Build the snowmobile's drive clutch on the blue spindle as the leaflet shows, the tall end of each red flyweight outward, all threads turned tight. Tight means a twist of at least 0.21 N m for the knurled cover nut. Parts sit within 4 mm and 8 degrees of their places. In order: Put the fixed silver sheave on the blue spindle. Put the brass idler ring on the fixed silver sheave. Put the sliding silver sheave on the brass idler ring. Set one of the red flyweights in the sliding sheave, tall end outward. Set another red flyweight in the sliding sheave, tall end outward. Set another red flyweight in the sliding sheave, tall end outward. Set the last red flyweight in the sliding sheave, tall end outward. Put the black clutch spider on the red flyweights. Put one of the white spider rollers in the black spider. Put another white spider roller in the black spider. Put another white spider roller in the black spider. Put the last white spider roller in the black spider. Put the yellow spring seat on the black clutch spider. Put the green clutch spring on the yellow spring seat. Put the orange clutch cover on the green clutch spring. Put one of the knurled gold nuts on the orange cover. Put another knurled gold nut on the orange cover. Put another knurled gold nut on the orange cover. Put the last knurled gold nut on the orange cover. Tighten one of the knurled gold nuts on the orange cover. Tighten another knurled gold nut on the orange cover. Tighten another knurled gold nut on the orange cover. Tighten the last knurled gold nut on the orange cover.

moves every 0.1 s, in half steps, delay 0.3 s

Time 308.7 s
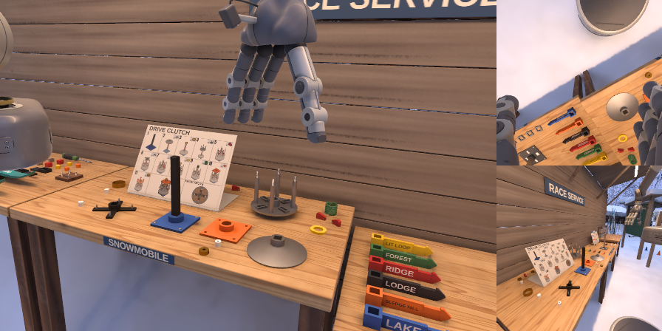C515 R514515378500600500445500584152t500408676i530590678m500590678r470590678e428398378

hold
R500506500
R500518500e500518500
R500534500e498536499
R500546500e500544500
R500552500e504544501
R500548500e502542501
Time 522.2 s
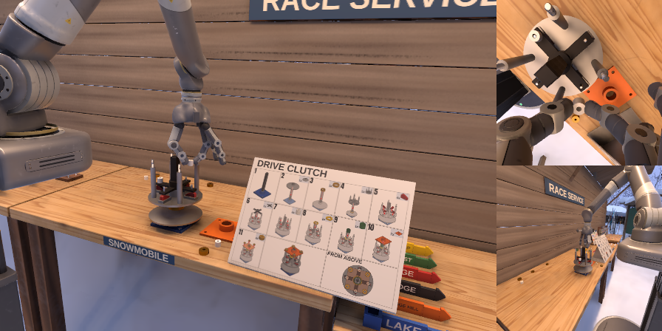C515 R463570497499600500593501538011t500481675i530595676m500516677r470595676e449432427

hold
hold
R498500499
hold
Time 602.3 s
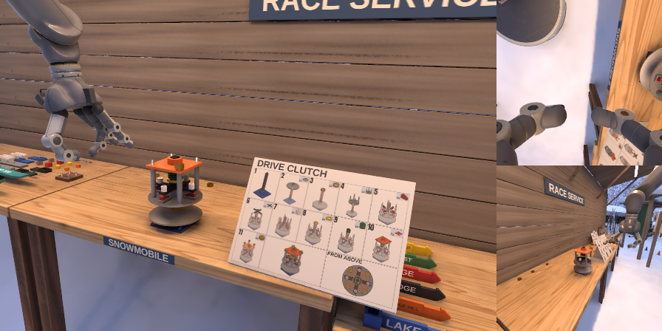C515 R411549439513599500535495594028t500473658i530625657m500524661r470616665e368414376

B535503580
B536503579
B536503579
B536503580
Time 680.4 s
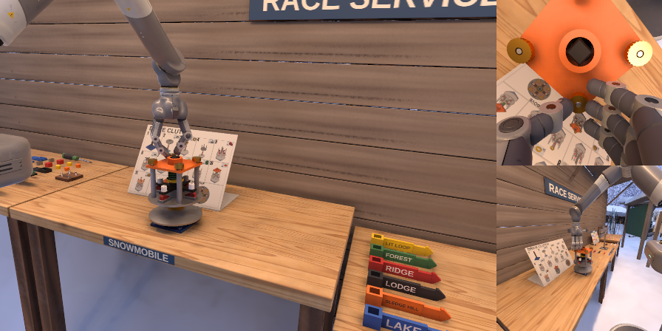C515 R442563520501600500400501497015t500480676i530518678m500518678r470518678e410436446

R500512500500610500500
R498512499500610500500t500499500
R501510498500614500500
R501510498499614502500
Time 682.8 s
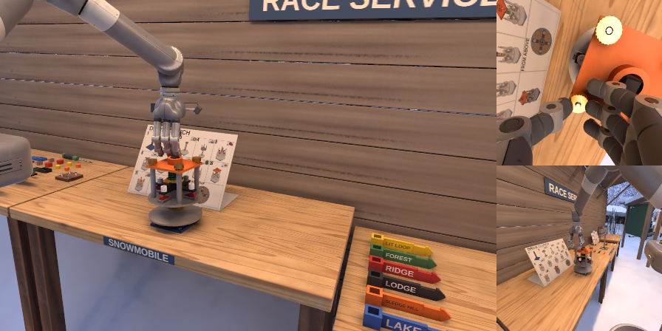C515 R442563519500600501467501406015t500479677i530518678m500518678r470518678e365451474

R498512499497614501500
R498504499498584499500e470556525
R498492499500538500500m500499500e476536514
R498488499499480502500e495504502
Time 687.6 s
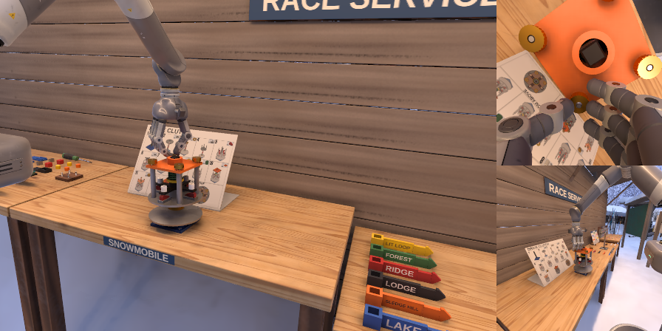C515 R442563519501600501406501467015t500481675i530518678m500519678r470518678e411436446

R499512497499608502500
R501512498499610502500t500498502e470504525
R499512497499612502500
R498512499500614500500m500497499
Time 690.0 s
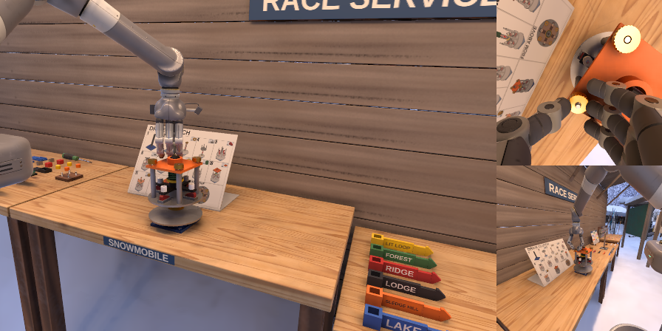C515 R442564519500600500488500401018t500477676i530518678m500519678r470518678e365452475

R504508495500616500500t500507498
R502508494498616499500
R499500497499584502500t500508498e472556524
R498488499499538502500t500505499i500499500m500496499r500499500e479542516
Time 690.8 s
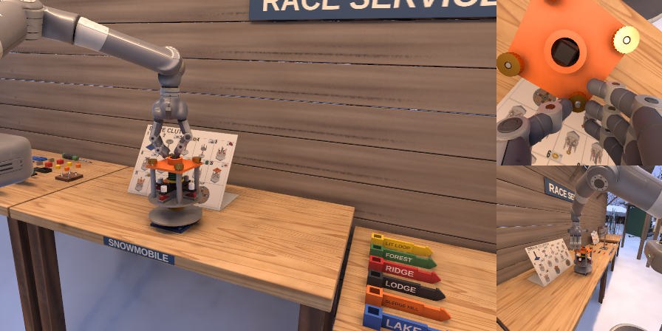C515 R442562519500600500400500490011t500481675i530518678m500516677r470518678e352470483

R508484495499402502500
R508488495499396502500m500501500
R510488495500394500500
R510488495500394500500
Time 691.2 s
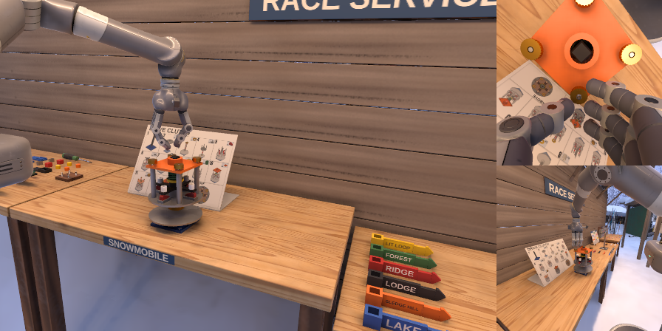C515 R443556519500600500415500448013t500481676i530518678m500517678r470518678e357459478

R510488495500396500500e545448463
R512490496500398500500e545454463
R512490496500398500500
R513490494500396500500
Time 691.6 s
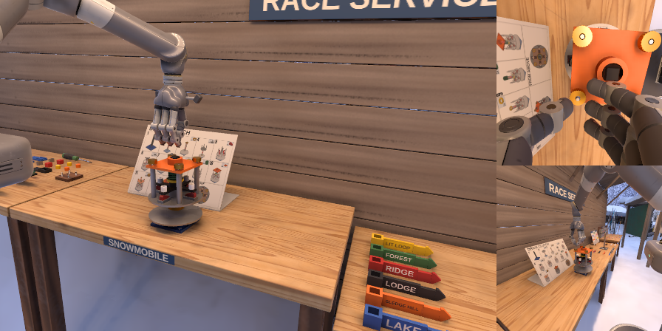C515 R445553517500600500480500402014t500480676i530518678m500518678r470518678e367447471

R513490494500396500500
R514492492500396500500
R515494493500396500500
R515496493499394502500
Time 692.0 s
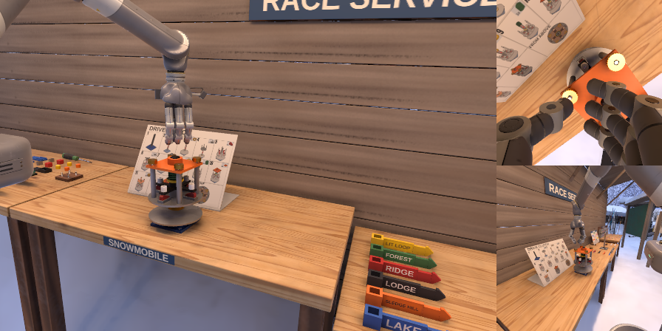C515 R448551516500600500556500417014t500480676i530518678m500518678r470518678e376439464

R515496493499394502500
R515498493500394500500
R514500492500394500500
R514500492499396502500
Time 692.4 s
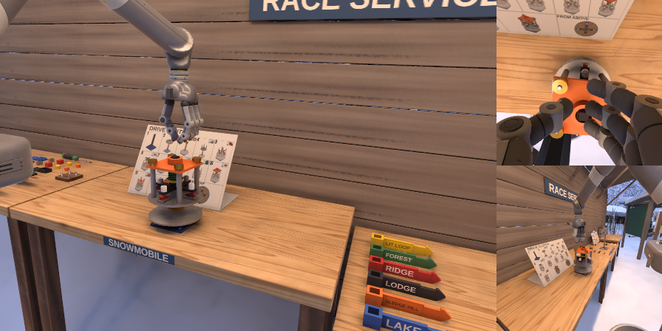C515 R451550515500600500599500484014t500480676i530518678m500518678r470518678e385435458

R515500493499396502500
R517502494500394500500
R515504493500394500500
R515504493500394500500
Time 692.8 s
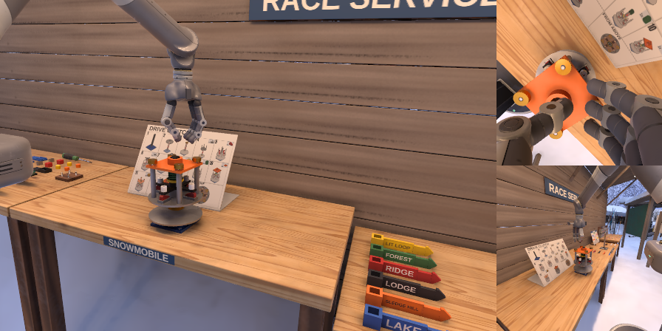C515 R455550513500600500579500561014t500480676i530518678m500518678r470518678e393433453

R515506493499394502500e528500487
R514508492499394502500e526502486
R513510494500394500500
R513508494500394500500
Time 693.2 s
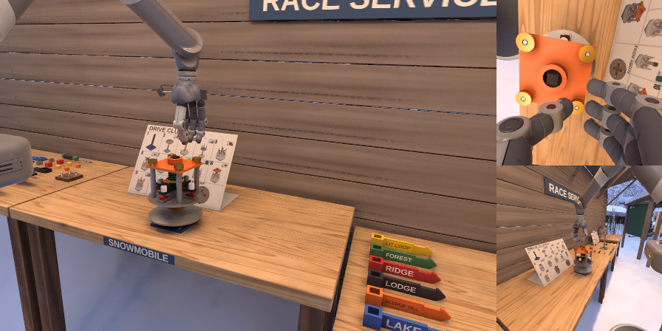C515 R458550512500600500509500600014t500480676i530518678m500518678r470518678e400433449

R513508494500396500500
R511512493500396500500
R508512495499394502500
R508510495499394502500
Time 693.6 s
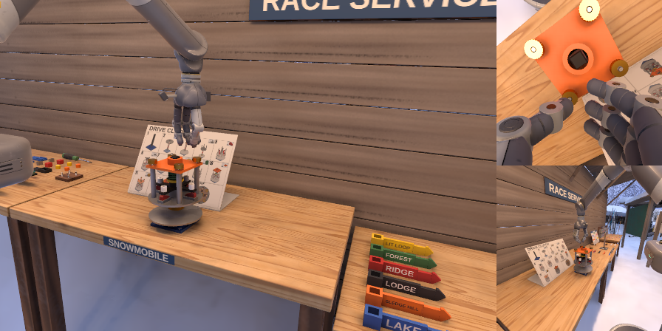C515 R461552510500600500433500575014t500480676i530518678m500518678r470518678e407433445

R510512495500394500500
R508514496500394500500
R505520498500410500500
R505528498500436500500
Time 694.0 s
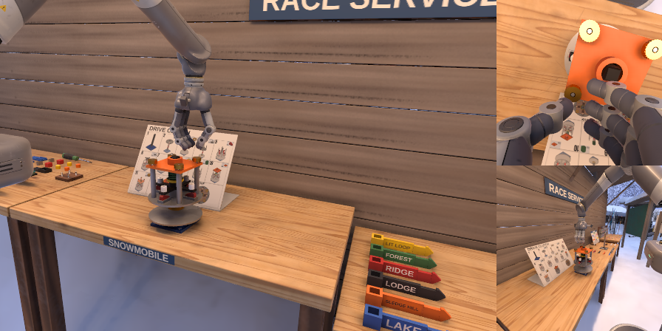C515 R463555509500600500400500502014t500480676i530518678m500518678r470518678e414435441

R503526499500462500500
hold
R500502500502498501500
hold
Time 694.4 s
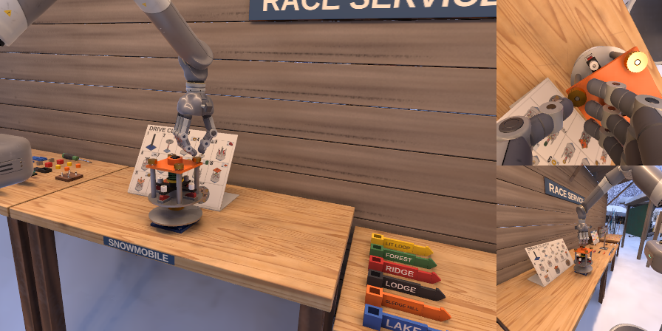C515 R465560509500600499417500445014t500480676i530518678m500518678r470518678e419438439

R500500500500500500500
R500506500e510504495
R500518500e522512493
R503520499500526500500e515512499
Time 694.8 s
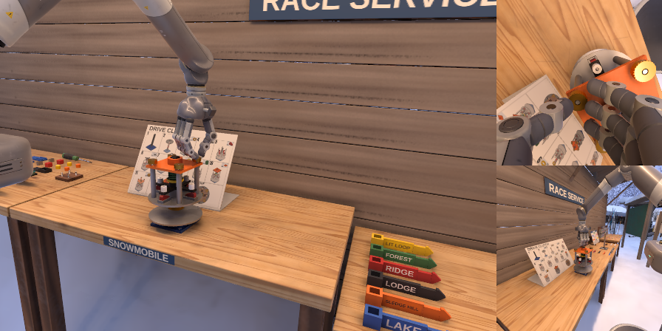C515 R465561509500600500419500442014t500480676i530518678m500518678r470518678e420438439

R501514498500570500500
R498512499500598500500
R498512499499608502500
R500512500499610502500t500498501
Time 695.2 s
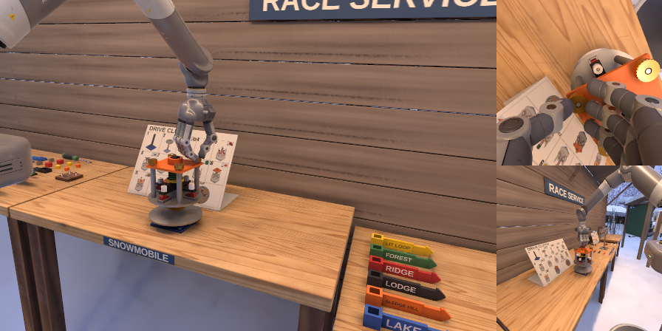C515 R465562509500600500411501455014t500481675i530518678m500518678r470518678e421439439

R500512500499610502500
R498512499499608502500
R498512499499608502500
R498512499499610502500
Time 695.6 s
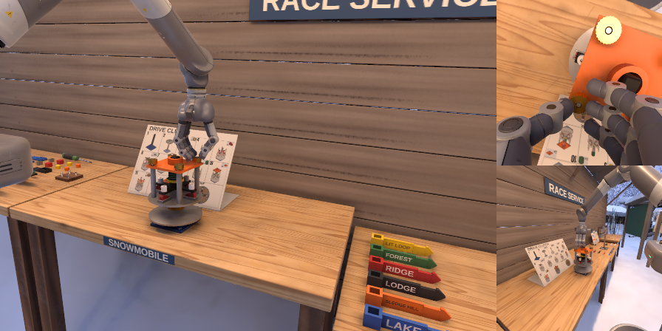C515 R465563509500600501406500534015t500481675i530518678m500519678r470518678e416438444

R500512500500612500500
R500512500500614500500t500497502
R498510499499614502500m500498500
R498512499499614502500
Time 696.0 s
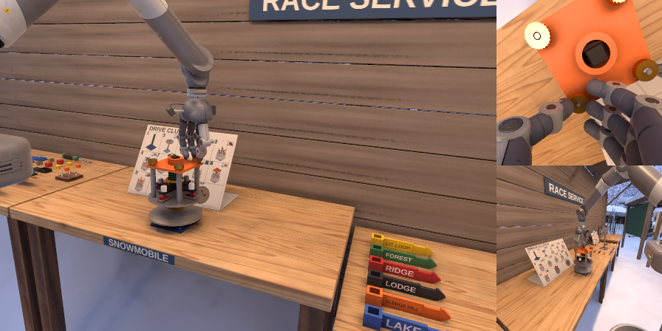C515 R466563509500600500462500593015t500481675i530518678m500519678r470518678e411438448

R500512500500616500500
R500512500500616500500e466510534
R499512497500614500500m500498500
R499510497500614500500
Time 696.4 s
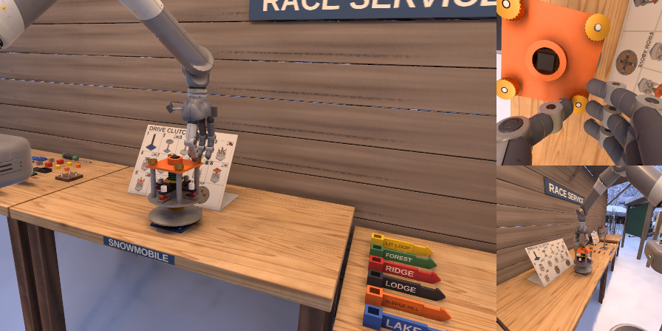C515 R466563509500600500546500589015t500480676i530518678m500519678r470518678e405439454

R499510497500614500500
R500512500498614499500m500497500
R500512500498616499500
R498510499501616498500
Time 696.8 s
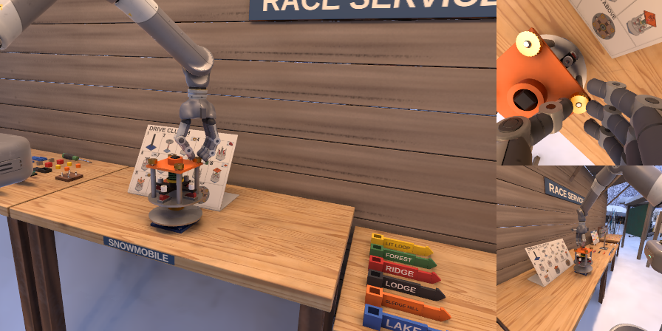C515 R466563509499600500598501521016t500479676i530518678m500519678r470518678e398441460

R499510497501614498500
R499510497498614499500
R498510499498614499500
R497510501498614499500
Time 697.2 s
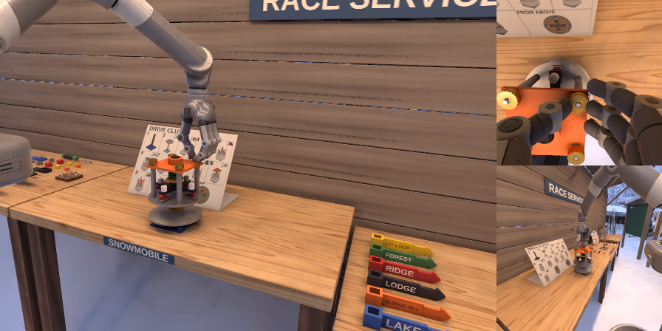C515 R466563509500600500579500439017t500478676i530518678m500519679r470518678e391445466

R498510499498614499500t500501500
R498510499500614500500m500497499
R498510499500608500500e459556543
R497510501498602499500t500502500r500501500
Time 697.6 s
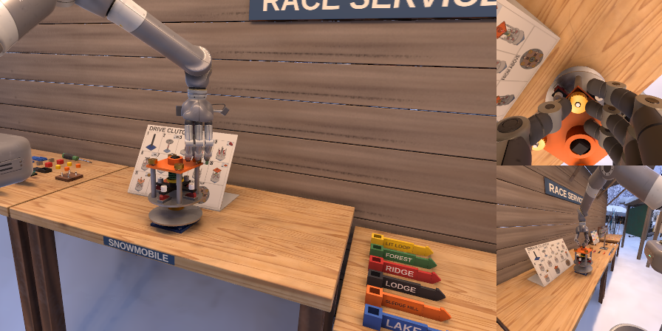C515 R465563508500600500504500400017t500478677i530518678m500518679r470518678e383452473

R497510503498604499500
R497510501500610500500
R499510502500614500500t500503500m500497499
R499510502497612501500
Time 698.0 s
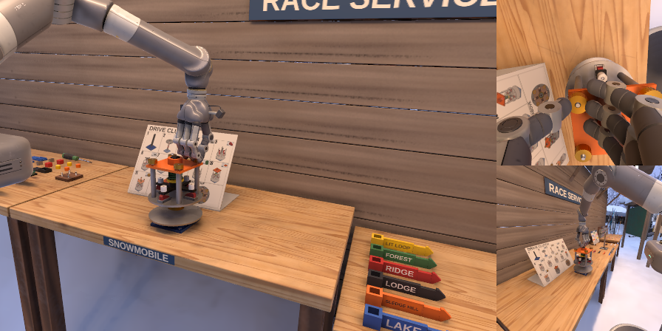C515 R465563509500600500430500429017t500478676i530518678m500518678r470518678e376462481

R497500501499574502500e489530513
R498490499500526500500t500503499
R498488499500468500500
R500492500499416502500m500499500
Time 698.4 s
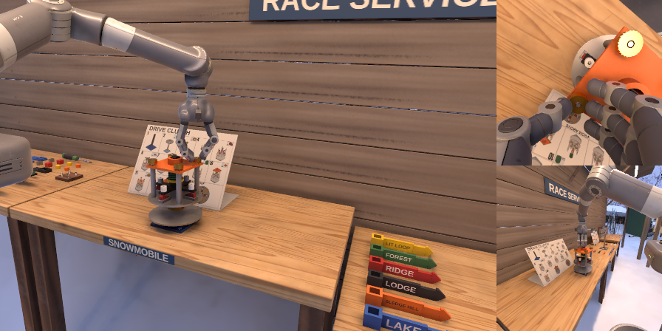C515 R465563509500600500400500502017t500479677i530518678m500519678r470518678e371472486

R503496499499392502500t500500499m500501500
R503500499500388500500t500499500m500502500
R500500500500386500500
R498498499500386500500
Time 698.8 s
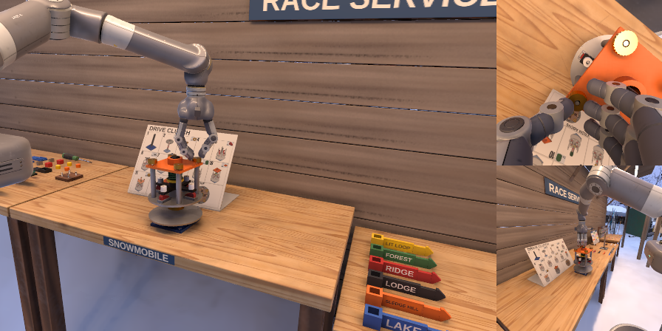C515 R465561509500600499406500466011t500481676i530518678m500516678r470518678e375463482

R501498498500388500500
R503500499499388502500
R502500501499388502500
R502500501500388500500
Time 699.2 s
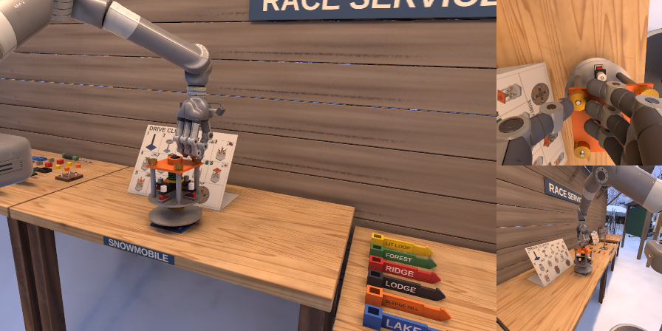C515 R465561508500600500466500406014t500480676i530518678m500518678r470518678e381453475

R500500500502388501500
R500500500501388503500
R502500501500388500500
R501500503500388500500
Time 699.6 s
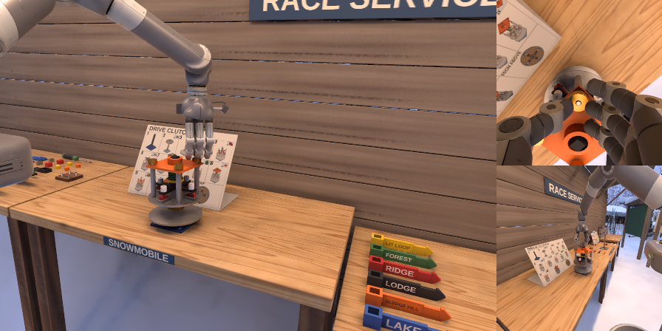C515 R465561509500600499550499414014t500480676i530518678m500518678r470518678e389446467

R499498502499388502500
R500498500499388502500
R502500501500388500500
R499500502502388501500
